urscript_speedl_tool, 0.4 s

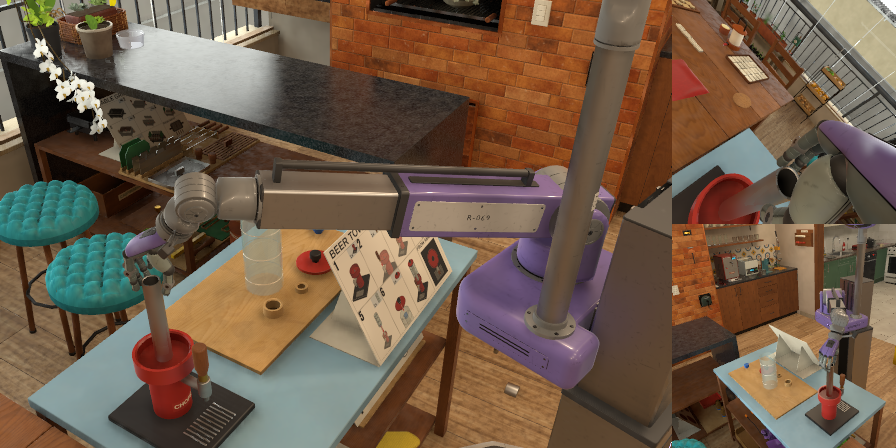R -334 763 963, 1 100 1, -95 1 31, 43, tips 15 18 122, 21 76 123, 4 75 123, -13 73 120, -28 74 108. Base. Camera 1096, 0 54 84, 100 -1 0

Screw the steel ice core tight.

speedl(in_tool([-0.002, -0.003, 0.000, 0.00, 0.00, -1.83]), a=5)
rq_move(134)
set_thumb([0.000, 0.000, 0.000])
set_index([0.000, 0.000, 0.000])
set_middle([0.000, 0.000, 0.000])
set_ring([0.000, 0.003, 0.000])
set_little([0.000, 0.004, 0.000])
set_base([0.000, 0.000, 0.000])
